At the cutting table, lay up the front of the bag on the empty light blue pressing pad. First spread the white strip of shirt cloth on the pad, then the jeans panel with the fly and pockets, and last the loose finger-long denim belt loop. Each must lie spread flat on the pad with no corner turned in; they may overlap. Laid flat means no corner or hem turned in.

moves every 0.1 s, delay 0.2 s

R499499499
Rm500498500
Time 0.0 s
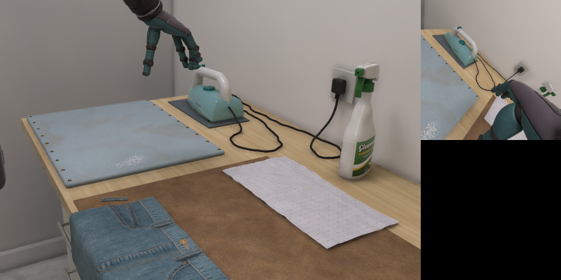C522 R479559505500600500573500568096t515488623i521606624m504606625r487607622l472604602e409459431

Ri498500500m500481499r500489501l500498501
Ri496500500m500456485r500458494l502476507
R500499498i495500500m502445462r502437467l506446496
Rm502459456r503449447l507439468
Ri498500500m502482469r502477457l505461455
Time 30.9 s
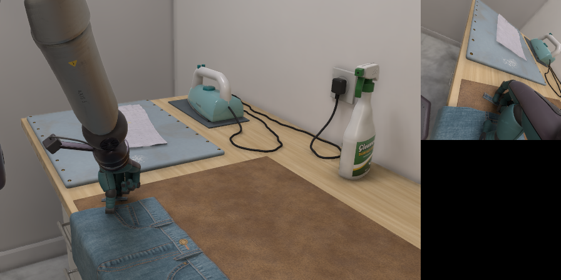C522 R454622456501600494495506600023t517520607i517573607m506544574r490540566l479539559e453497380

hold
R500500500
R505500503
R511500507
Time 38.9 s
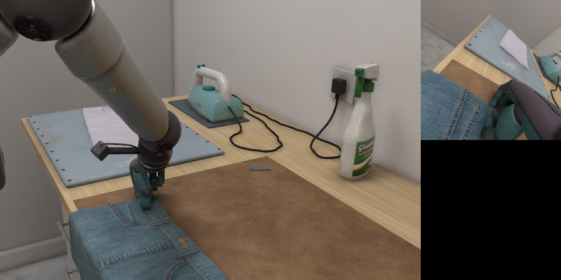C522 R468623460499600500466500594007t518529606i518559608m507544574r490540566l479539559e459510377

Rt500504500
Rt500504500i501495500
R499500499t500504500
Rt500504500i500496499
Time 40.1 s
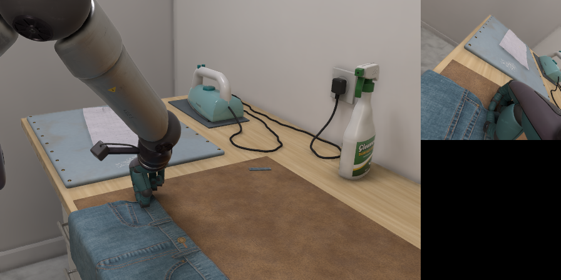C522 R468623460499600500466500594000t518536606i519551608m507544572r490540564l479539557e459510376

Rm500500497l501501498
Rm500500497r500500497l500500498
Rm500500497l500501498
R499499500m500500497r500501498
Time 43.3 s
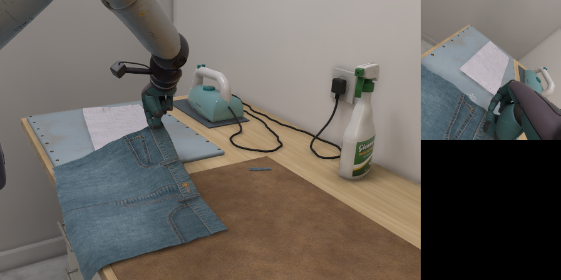C522 R468594507501600500464500593000t518536606i519550608m507545565r490542557l479541552e461493413

R471489552
R471492552501499500500
R471494553501499500500
R471496553
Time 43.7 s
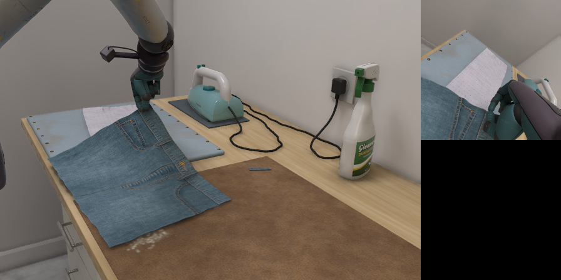C522 R459590525501600501463500593000t518536606i519550608m507545565r490542557l479541552e460491428

R470498553501498499500
R470499552
R471500552
R471501553501499499500
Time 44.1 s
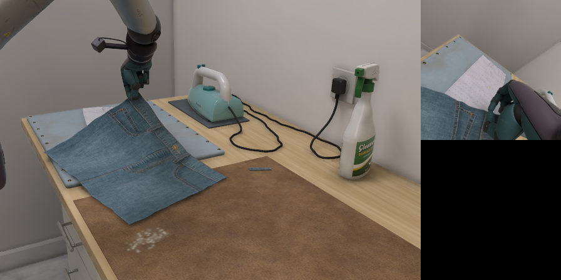C522 R449589542501600501461499592000t518536606i519550608m507545565r490542557l479541552e456492444

R472502553
R472505553501499499500
R475508552501499499500
R477514552501498500500
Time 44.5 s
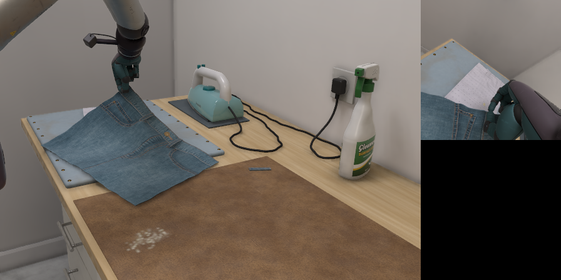C522 R440590560502600502460499592000t518536606i519550608m507545565r490542557l479541552e451496460

R480518552
R484525550501499499500
R486529549501499499500
R489534546501499499500
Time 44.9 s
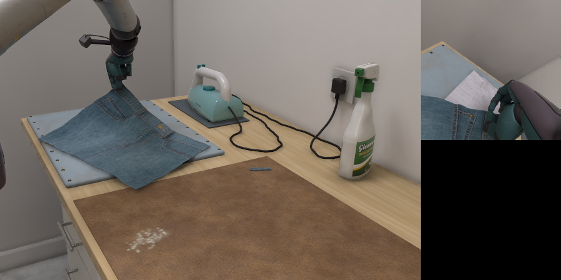C522 R433595578502600502458499591000t518536606i519550608m507545565r490542557l479541552e446506475

R492537544
R495537542
R496536539
R497532532
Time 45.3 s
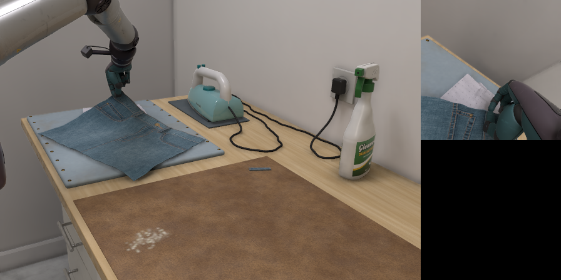C522 R429606594503600502457499590000t518536606i519550608m507545565r490542557l479541552e439523489

R497526525
R498518517
R499512511
R500506506
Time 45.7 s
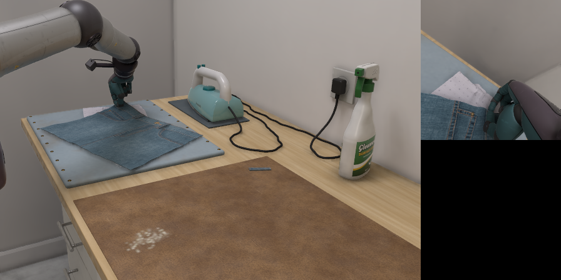C522 R428617605503600502457499590000t518536606i519550608m507545565r490542557l479541552e431539497

hold
hold
hold
hold
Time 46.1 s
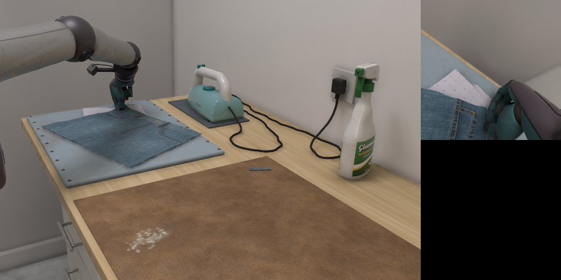C522 R428619607503600503457499590000t518536606i519550608m507545565r490542557l479541552e428543498

hold
hold
R500498497
hold
R500498497
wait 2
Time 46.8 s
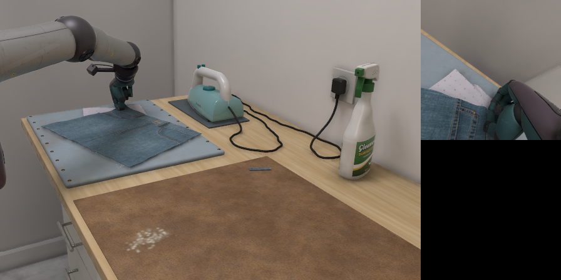C522 R428619607503600503457499590000t518536606i519550608m507545565r490542557l479541552e429542498

hold
Rt500503498i500498498r500500501
Rt500496501i499507500m500500502r500499504l500500502
Rt499490501i498516500m499499507l501498506
Rt500488500i498519500m500497506r500499507l500499504
Rt499490500m500499506
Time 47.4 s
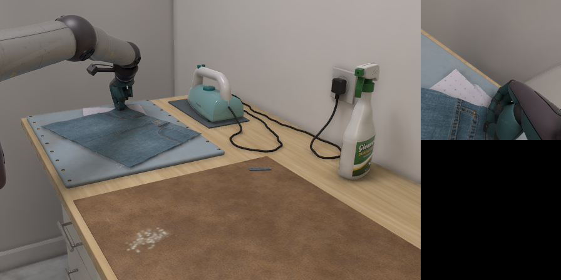C522 R428619607503600503457499590003t517533607i518557608m507544567r490541561l479540555e429542498

Rt500495500i499506500m500500504r500499503l500500502
Rt500498500r500500502l500499503
Rr500500501
hold
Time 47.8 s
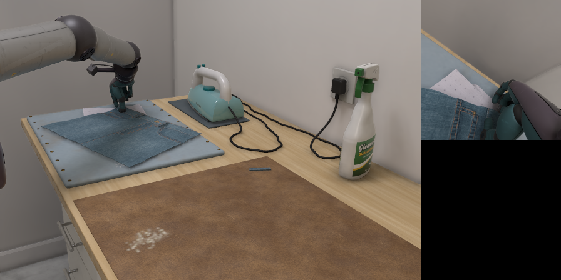C522 R428619607503600503457499590018t517523607i517571608m506543574r490540566l479539558e429542498

hold
R500494499501501500500
R500490501501503500500
R500489508502505500500
R500493515503507500500
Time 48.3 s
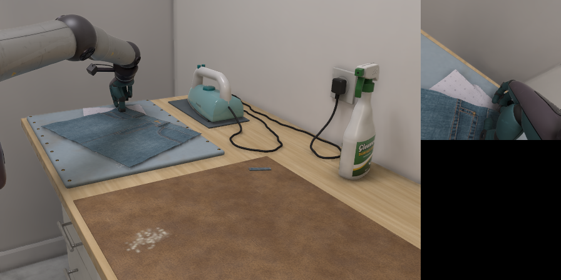C522 R428618607503600503458498591018t517523606i517571608m506543574r490540566l478539560e429541498

R500501515503507499500
R500507510503506499500
R500509503502505499500
R500507500502504500500
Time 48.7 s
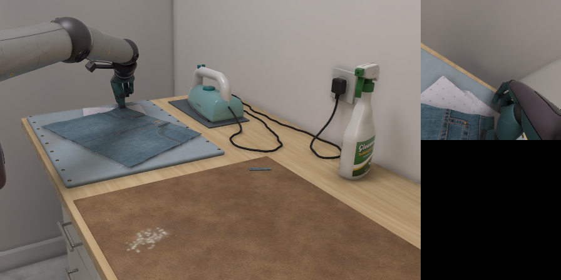C522 R428618612504600506465496594018t517523606i517571608m506543574r490540566l478539560e425544500

hold
R500502498
hold
hold
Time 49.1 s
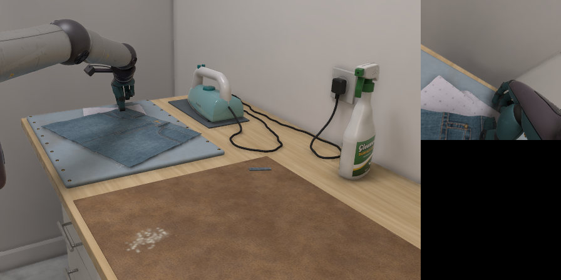C522 R428620613504600507468495595018t517523606i517571608m506543574r490540566l478539560e425545500

R500493498t500505500i500495500
R502484496
R509472490i500495500
R518464481
R529467469500501500500i500499500
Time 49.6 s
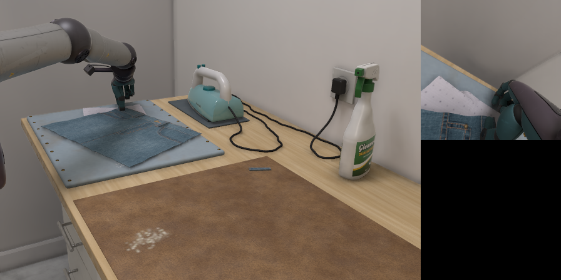C522 R429618612504600507468495595012t517527606i517566608m506543574r490540566l478539560e427541499

R539475459t500498500i500499499
R545485453499502501500t500500499i501496498m500500498r500500497l501500498
R548492450499503501500t500499500i500499500m500501500r500500499l501500500
R549497450499503501500t500503500i500497500m500500498r500500499l501500499e541483461
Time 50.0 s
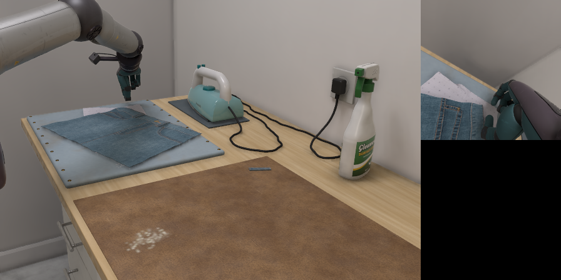C522 R438608603504600507469495595011t517528606i518565607m506543574r490540566l478539560e439526490

R550499449499503501500t500500501i500501501m500500501r500500501l500500501
R550499450499503501500t501501501i500501501r500500501
R550499450499503501500
R549500450499503501500
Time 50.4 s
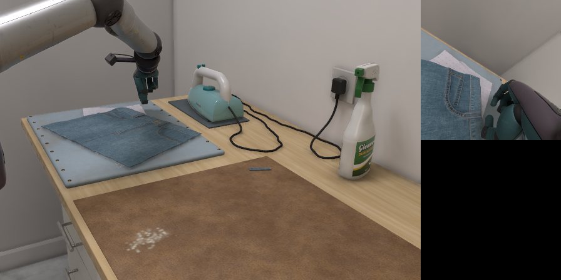C522 R455607587504600506473495596009t517529606i518563607m506543573r490540565l479539559e452520476

R550500449499503501500
R550500449499503501500
R550500449499503501500
R550500450499503501500
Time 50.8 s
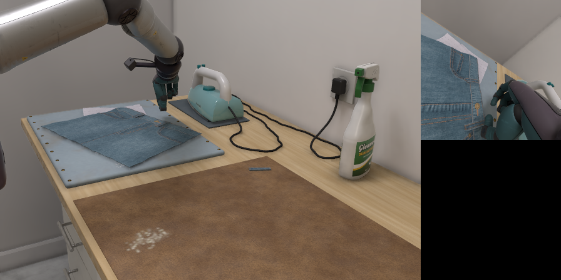C522 R471607571503600505476496597009t518529607i518564608m506543574r490540566l479539560e462518463

R549500450499503501500
R550500450499503501500
R550500450499503500500
R550500450499503500500
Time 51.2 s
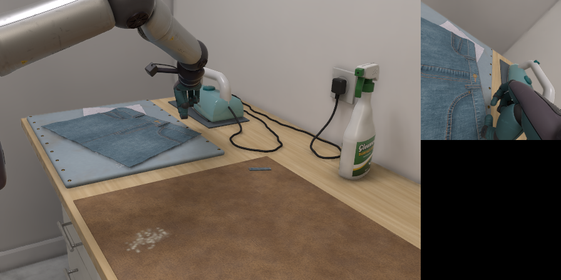C522 R488608554502600504480497598009t518529607i518564608m506543574r490540566l479539560e468518450

R550500450499503501500
R550501450499504501500
R549501450
R549501450499503500500
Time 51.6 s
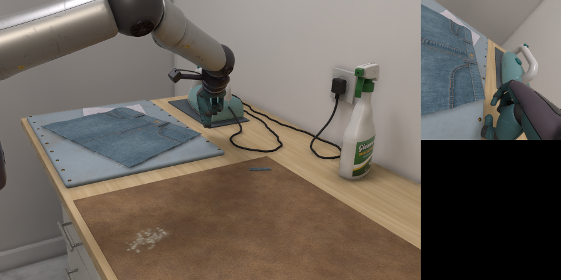C522 R504608538501600503483497599009t518529607i518564608m506543574r490540566l479539560e472520439

R548503449499503501500
R546506448499504501500
R543510448
R538514449499503500500
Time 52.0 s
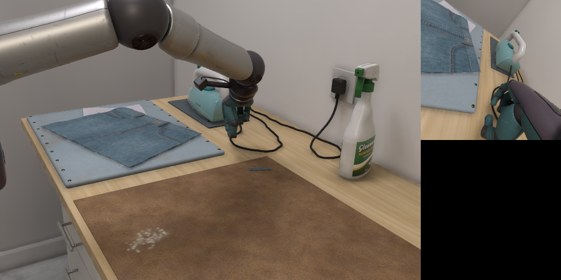C522 R520609522501600502487498599009t518529607i518564608m506543574r490540566l479539560e475524430

R531517453
R522518462
R514515472
R506510484
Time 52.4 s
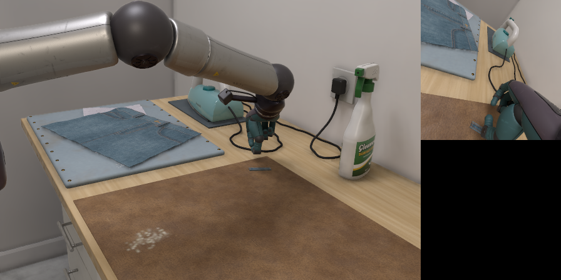C522 R533613506500600501490499599009t518529607i518564608m506543574r490540566l479539560e477530424

R502504492
R500501497
hold
hold
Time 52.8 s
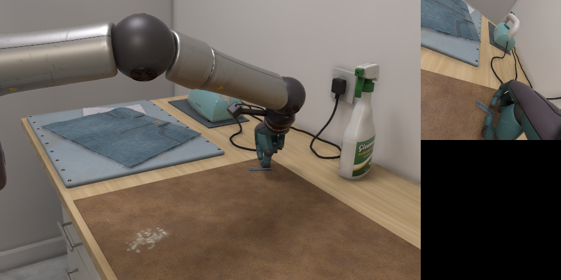C522 R536617500500600501490499599009t518529607i518564608m506543574r490540566l479539560e477532422

hold
hold
hold
R498499501
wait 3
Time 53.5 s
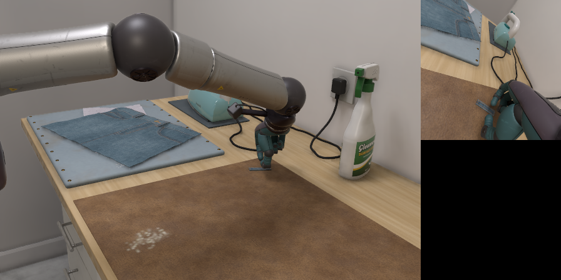C522 R536617500500600501490499599009t518529607i518564608m506543574r490540566l479539560e477532422

hold
R498504503
R498509506500499501500
R498513507
R499514506
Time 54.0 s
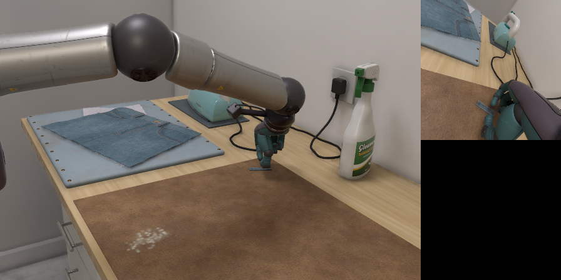C522 R535618501500600501490499599009t518529607i518564608m506543574r490540566l479539560e477533423

R498512504501499500500
R499508502
R499504500
hold
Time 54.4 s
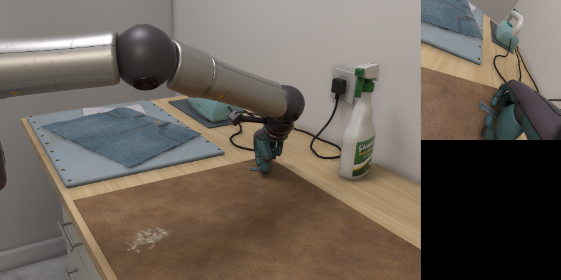C522 R535622503499600502489498599009t518529607i518564608m506543574r490540566l479539560e477537425

hold
Rt499505500i500495500
hold
Ri501495500
Rt500502500i500495500
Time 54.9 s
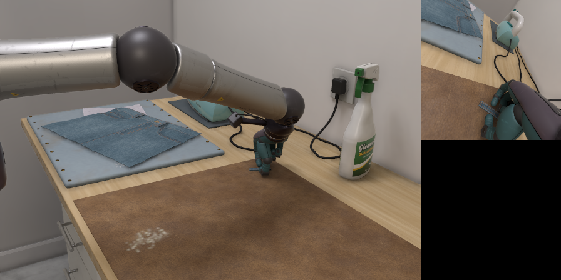C522 R535623503499600502488498599004t517532607i518561608m506543574r490540566l479539560e477538425

Ri500495500
Rt500502500i500495500
Rt501503500i501495500
Ri501495500
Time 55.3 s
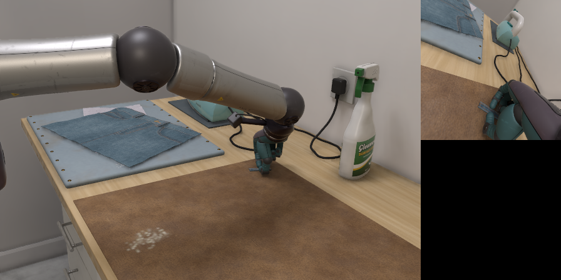C522 R535623503499600502488498599000t517535607i519556608m506543574r490540566l479539560e477538425

Rt501504499i501495499
Ri501495499
Rt500505499i501495498
R499500499t500501499i500499499
Rt500504498i500496498m500500499r500500499l500500499
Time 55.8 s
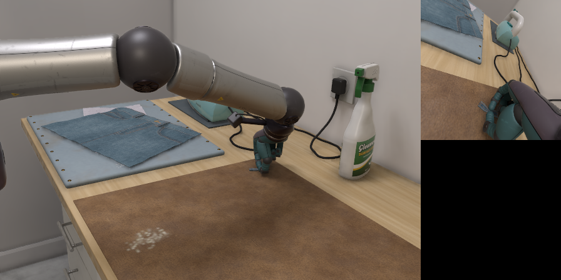C522 R535622503499600502488498599000t518536607i520552609m506543574r490540566l479539560e477538425

Rt500505497i500495497m500500497r500500497l501500497
hold
Rm500500497r500500497
R499499500m500500497r500500497l500500497
Rm500500497
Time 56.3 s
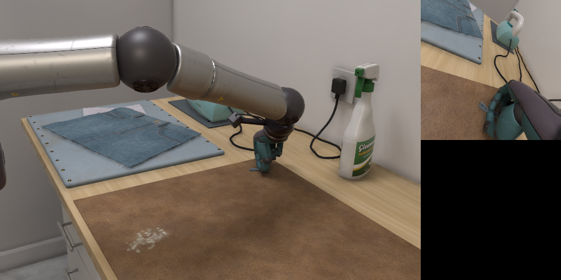C522 R535623503499600502488498599000t518536607i519552608m506543571r490540563l479539557e477538425

Rm500500497r500500497
Rm500500497l500501498
Rm500500497r500501498
R499498500
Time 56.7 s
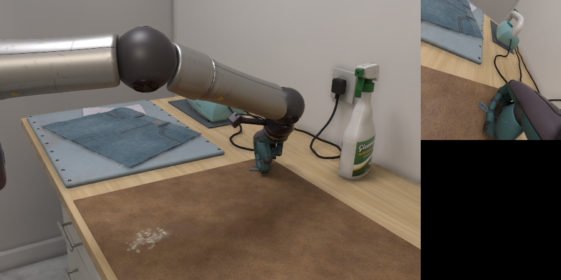C522 R535623503499600502488498599000t518536607i519552608m507544567r490540560l479539554e477538425

R499495500m500501498l500501499
R499491499r499501499
R499488499
R499486499r500501499
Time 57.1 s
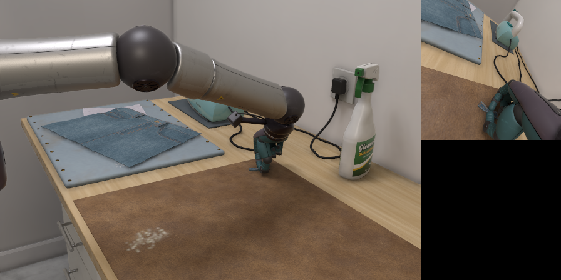C522 R535622503499600502488498599000t518536607i519552608m507544565r490541558l478541552e477537425

R499485500r500501499
R499487500
hold
hold
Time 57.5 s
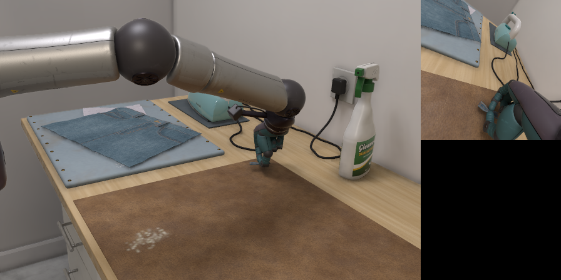C522 R535617503500600502488498599000t518536607i519552608m507545564r490542557l478541552e477534425

R499498500
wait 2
R496493501
R492489504t500504498i501496498m500500501r500500501
R483487510l500500501
